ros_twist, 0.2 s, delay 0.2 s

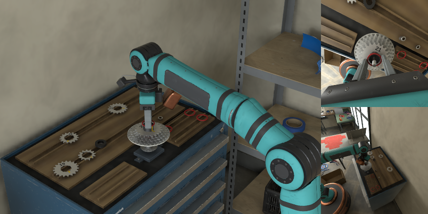R 644 -343 131, 0 0 -100, 26 -97 0, 40. Camera 216 1048 1073, 23 -82 -52, -96 -26 -1

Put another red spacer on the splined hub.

twist: {linear: {x: -0.001, y: 0.002, z: -0.025}, angular: {x: 0.00, y: 0.00, z: 0.00}}
gripper: {position: 0.030}
